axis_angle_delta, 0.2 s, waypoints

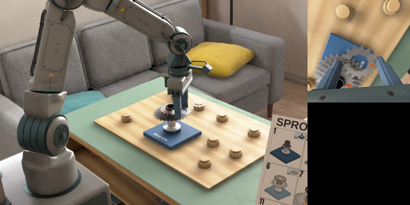R 483 -90 143, 1 0 -100, -86 -51 0, 62. Base. Camera -430 -1121 850, 55 71 -44, 77 -64 -6

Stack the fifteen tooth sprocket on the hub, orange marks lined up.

position: 1.3 5.2 0.9; rotation: -0.01 0.00 -1.00 11.2; gripper: 5.2
base: 0.0 0.0 0.0
